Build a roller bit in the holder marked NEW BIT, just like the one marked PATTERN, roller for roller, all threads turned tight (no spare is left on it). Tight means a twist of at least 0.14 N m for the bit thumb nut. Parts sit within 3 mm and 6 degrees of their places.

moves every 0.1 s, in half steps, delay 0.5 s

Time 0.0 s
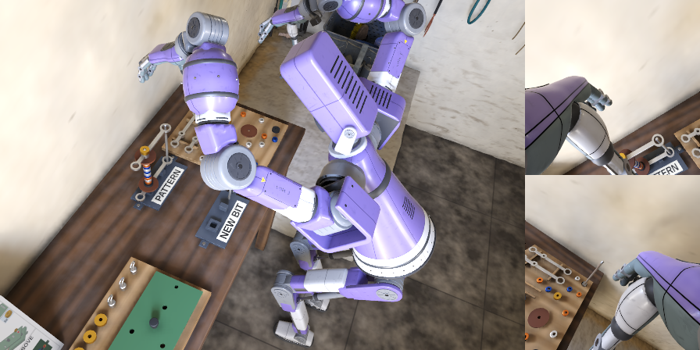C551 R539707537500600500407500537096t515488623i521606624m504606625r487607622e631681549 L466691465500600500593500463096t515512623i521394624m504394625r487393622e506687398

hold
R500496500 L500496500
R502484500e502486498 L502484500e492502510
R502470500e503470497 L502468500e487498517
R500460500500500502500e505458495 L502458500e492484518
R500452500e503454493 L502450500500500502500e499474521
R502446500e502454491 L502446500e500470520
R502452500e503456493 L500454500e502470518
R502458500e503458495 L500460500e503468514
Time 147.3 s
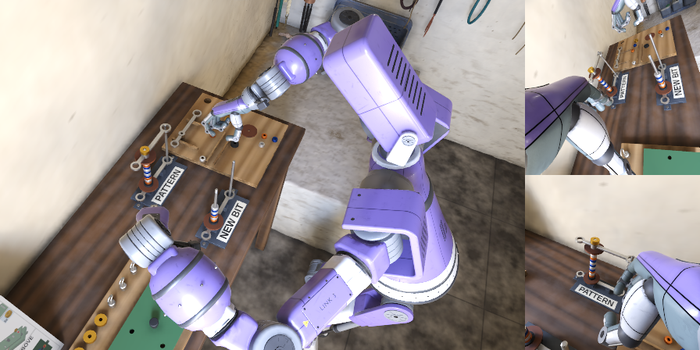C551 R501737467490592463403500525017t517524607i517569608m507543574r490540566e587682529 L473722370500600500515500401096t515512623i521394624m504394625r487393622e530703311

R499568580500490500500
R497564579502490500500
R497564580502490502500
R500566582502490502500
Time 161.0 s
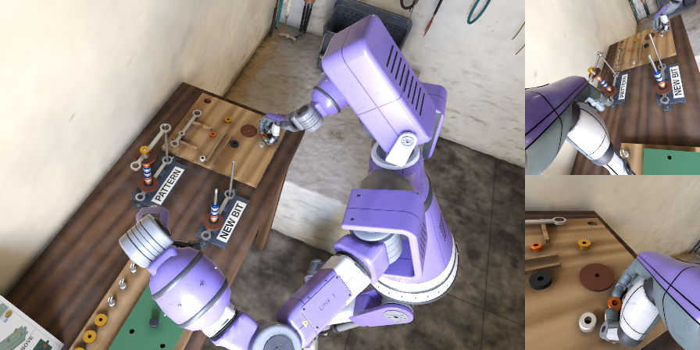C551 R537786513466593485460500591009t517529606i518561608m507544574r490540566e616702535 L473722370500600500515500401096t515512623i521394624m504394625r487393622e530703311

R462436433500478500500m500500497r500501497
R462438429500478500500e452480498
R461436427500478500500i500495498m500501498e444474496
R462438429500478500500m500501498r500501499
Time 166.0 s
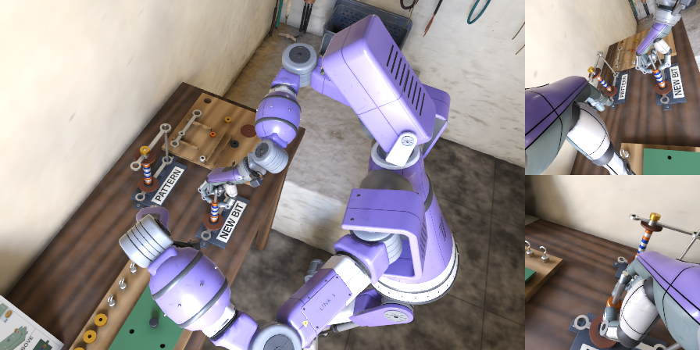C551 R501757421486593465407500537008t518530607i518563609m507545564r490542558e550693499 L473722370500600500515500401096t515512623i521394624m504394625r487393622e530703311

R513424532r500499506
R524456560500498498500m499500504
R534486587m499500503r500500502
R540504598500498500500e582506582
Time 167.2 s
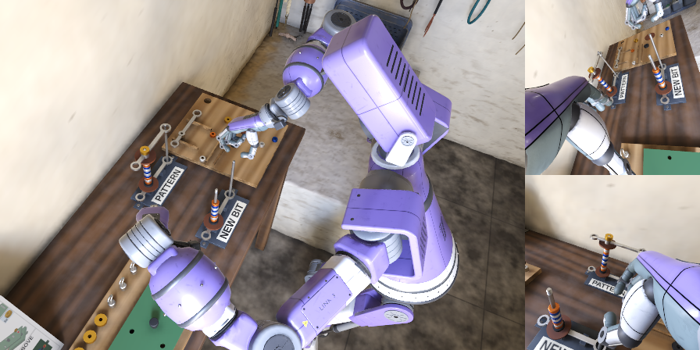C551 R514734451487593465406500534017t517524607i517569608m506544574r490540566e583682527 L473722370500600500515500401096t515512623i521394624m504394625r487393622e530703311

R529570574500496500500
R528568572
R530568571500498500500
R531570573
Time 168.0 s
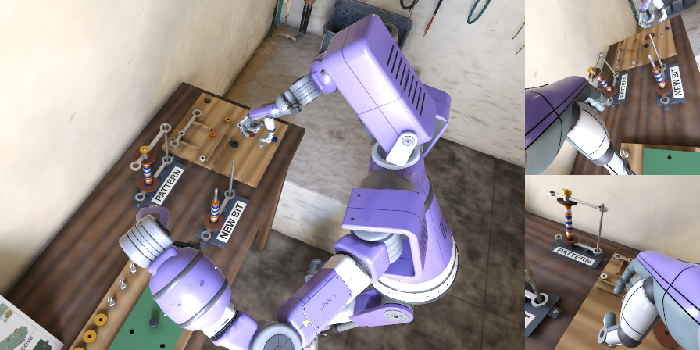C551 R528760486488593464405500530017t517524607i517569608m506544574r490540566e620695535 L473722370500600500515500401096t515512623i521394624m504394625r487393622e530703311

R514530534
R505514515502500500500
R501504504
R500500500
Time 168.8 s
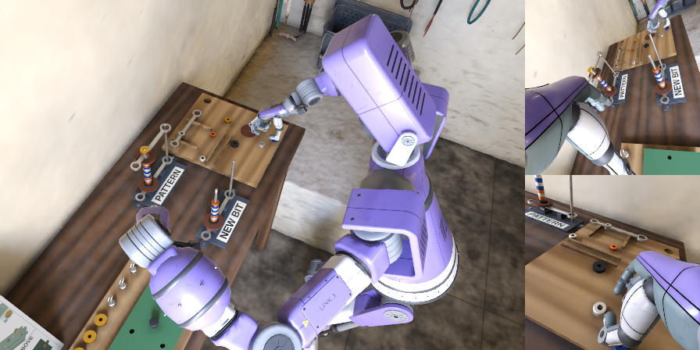C551 R537780507489593464404500528017t517524607i517569608m506544574r490540566e628698534 L473722370500600500515500401096t515512623i521394624m504394625r487393622e530703311

R493526477e472508502
R495526485
R500520492
R500510498
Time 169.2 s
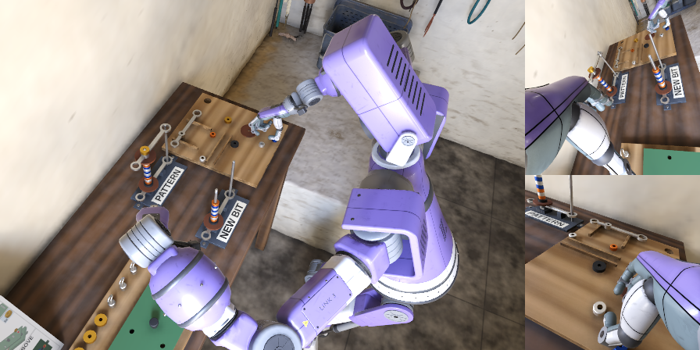C551 R537781506489593464404500528017t517524607i517569608m506544574r490540566e627698534 L473722370500600500515500401096t515512623i521394624m504394625r487393622e530703311

hold
hold
hold
Rt501505500i501495500
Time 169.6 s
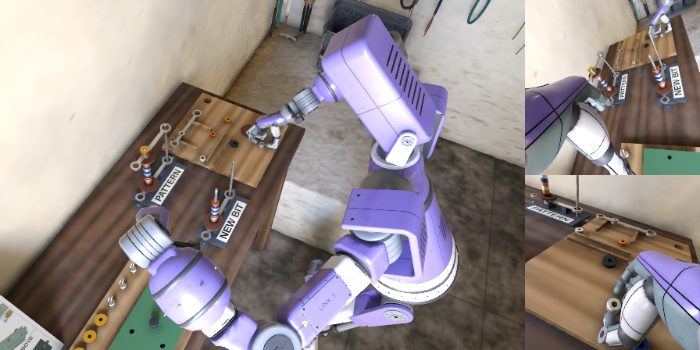C551 R536786503489593464404500528017t517524607i517569608m506544574r490540566e623700535 L473722370500600500515500401096t515512623i521394624m504394625r487393622e530703311

hold
Ri501495500
Ri500495500
Ri500495500
Rt499502500i500495500
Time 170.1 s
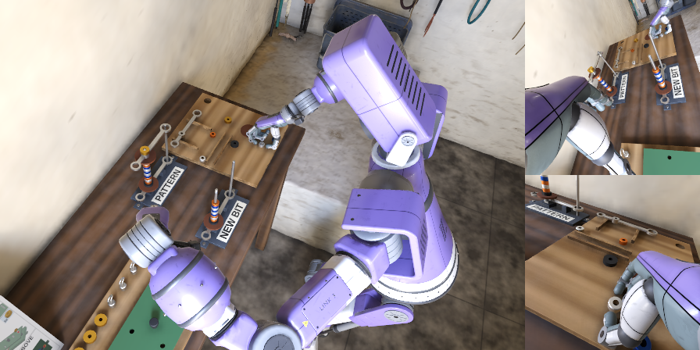C551 R536786503489593464404500528016t517525606i517568608m506544574r490540566e622700535 L473722370500600500515500401096t515512623i521394624m504394625r487393622e530703311

Rt499503500i500497500
Rt500501499i501498499
Rt500503498i501497497m500500497r500500497
hold
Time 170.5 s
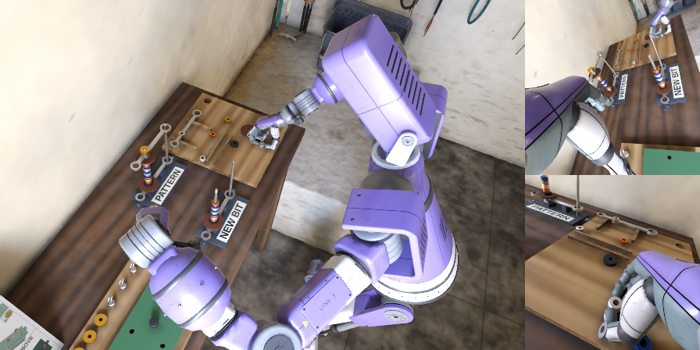C551 R536786503489593464404500528008t518529606i518562608m506543574r490540566e622700535 L473722370500600500515500401096t515512623i521394624m504394625r487393622e530703311

R500490500t500502500i500496499m500500497r500500497
R500470498i500496499m500500497r500500497
R491450486m500500497
R478436464r500501498
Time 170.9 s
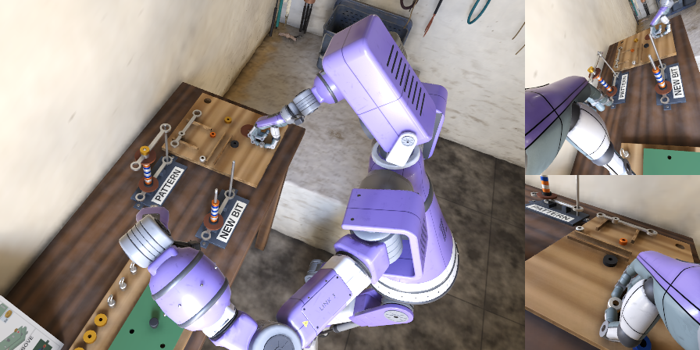C551 R536786503489593464404500528007t518530606i518560608m506544573r490540565e623700535 L473722370500600500515500401096t515512623i521394624m504394625r487393622e530703311

R467430446500502500500t500501499
R461428437
R457426434500502500500e447482502
R457428434500504500500e436478500
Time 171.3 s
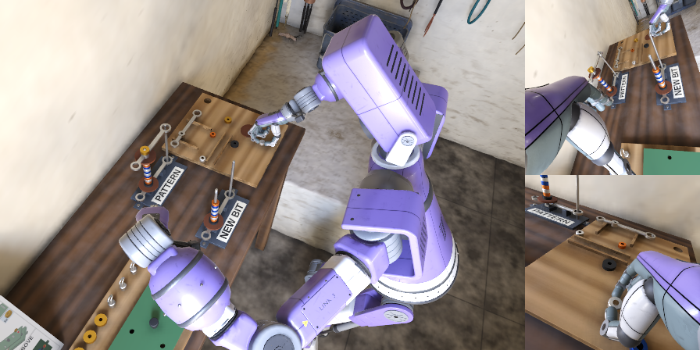C551 R535780501489593464404500529006t518531607i518561608m506544569r490540561e624698535 L473722370500600500515500401096t515512623i521394624m504394625r487393622e530703311

R458426432t500502499i501495498
R460428433500502498500m500501499r500501499
R458428432498502500500m500501498r500501498
R460434429498502500500t500503498m500501498
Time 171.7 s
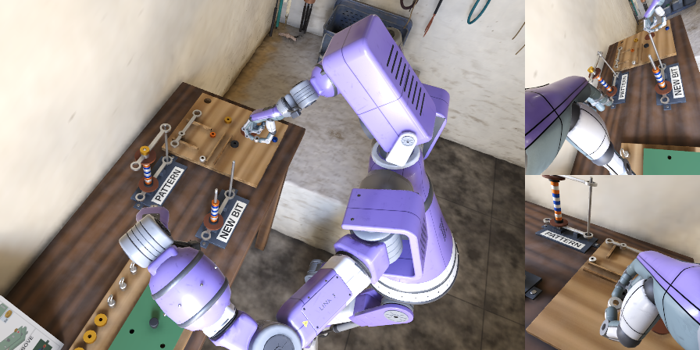C551 R527765489489593465405500530006t518531606i518561608m506544568r490541560e617696535 L473722370500600500515500401096t515512623i521394624m504394625r487393622e530703311

R460442423500502500500m500500498r500500498e412464473
R463452416500504500500e406464464
R467464407t500502499e404474456
R474480401500502500500e401484444
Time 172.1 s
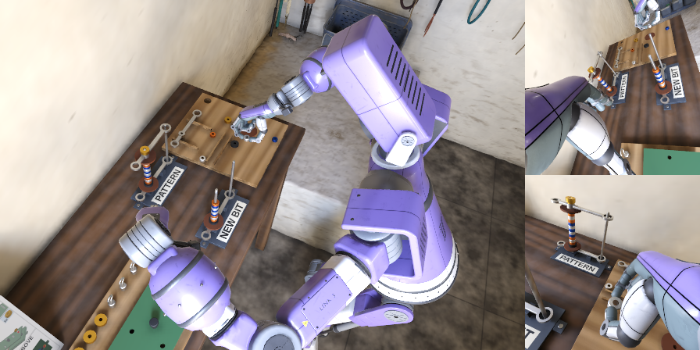C551 R518749474488593464405500532006t518531607i518561608m506544567r490542559e601690534 L473722370500600500515500401096t515512623i521394624m504394625r487393622e530703311

R475488397500502502500e404486437
R478498394500502502500e406492427
R480504400500502500500e415498423
R478510413500502500500e430504427
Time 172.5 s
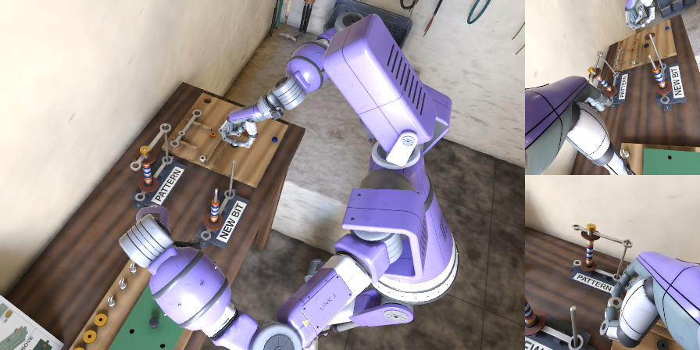C551 R509738455488593465406501534006t518532606i518561608m506544565r490542557e581684526 L473722370500600500515500401096t515512623i521394624m504394625r487393622e530703311

R480510429e447506438
R484510446
R491508467t500501499r500500501
R495502487i500496498m500500501
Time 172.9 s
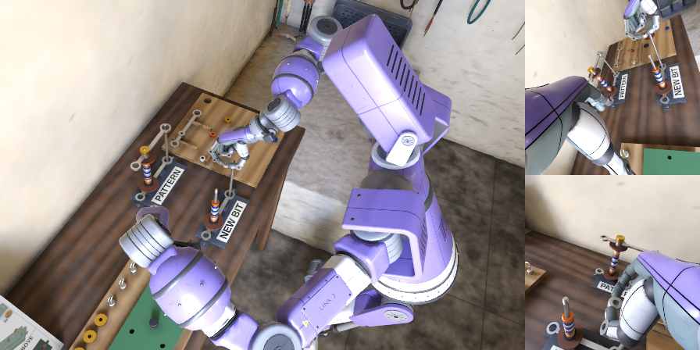C551 R504737433487593465407500536006t518531607i518561608m506544565r490542557e561682511 L473722370500600500515500401096t515512623i521394624m504394625r487393622e530703311

Rm500500502r500500502
hold
Rm500500502
R500502502
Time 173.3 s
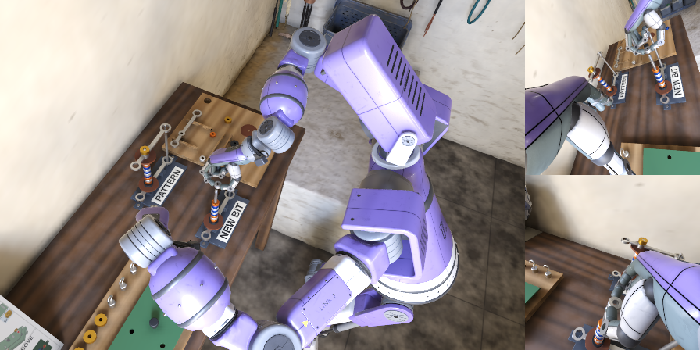C551 R501739421486593465407500536006t518531607i518561608m506544565r490542557e552683500 L473722370500600500515500401096t515512623i521394624m504394625r487393622e530703311

R500504502
R498508502
R498512500
R500510500
hold
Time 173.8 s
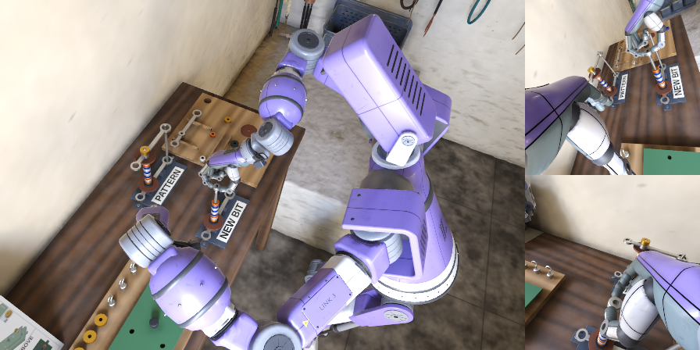C551 R500739420486593465407500536006t518531607i518561608m506544567r490542559e552683500 L473722370500600500515500401096t515512623i521394624m504394625r487393622e530703311

hold
R500500500
hold
R500508500
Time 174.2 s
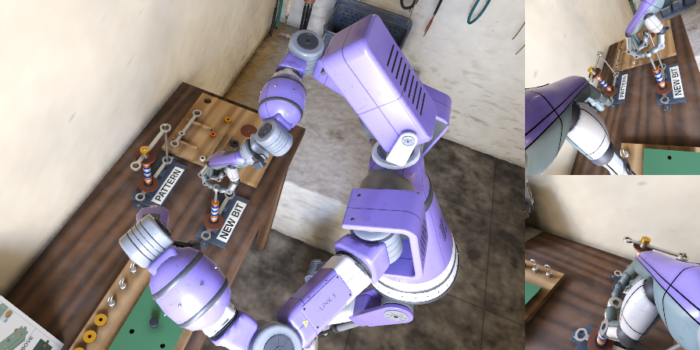C551 R500741421486593465407500536006t518531607i518561608m506544568r490542559e552685500 L473722370500600500515500401096t515512623i521394624m504394625r487393622e530703311

R500522500
R500538500
R500552500e495528495
R500552500e495526495
R500540500
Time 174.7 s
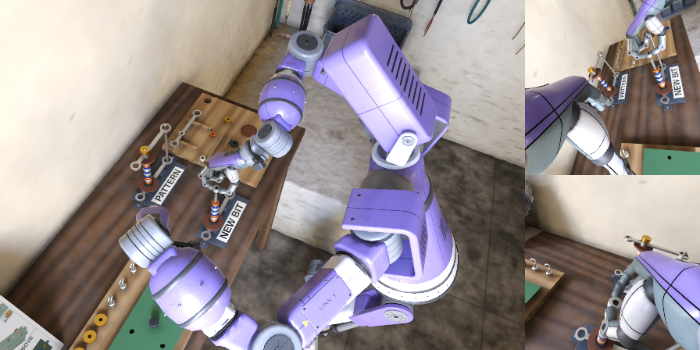C551 R500742421486593465407500536006t518531607i518561608m506544568r490542559e552685500 L473722370500600500515500401096t515512623i521394624m504394625r487393622e530703311

R500524500
hold
hold
hold
